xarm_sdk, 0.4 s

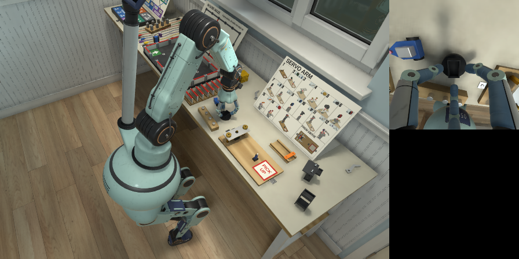R 357 136 794, 1 0 -100, -20 -98 0, 49, tips 0 -32 147, 29 16 146, -28 16 146. Base. Camera -189 -667 1734, 28 60 -75, 91 -41 2
arm.set_servo_cartesian([357.1, 136.3, 793.7, 179.9, -0.5, -11.2])
arm.set_gripper_position(293)
arm.move_thumb(0.0, -32.4, 146.6)
arm.move_index(28.5, 16.3, 146.4)
arm.move_middle(-27.9, 16.3, 146.3)
base.move(0.0, 0.0, 0.0)

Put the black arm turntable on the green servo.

arm.set_servo_cartesian([357.4, 136.5, 775.1, 179.9, -0.4, -11.0])
arm.set_gripper_position(295)
arm.move_thumb(0.0, -32.5, 146.6)
arm.move_index(28.4, 16.6, 146.4)
arm.move_middle(-27.5, 15.9, 146.2)
base.move(0.0, 0.1, 0.0)
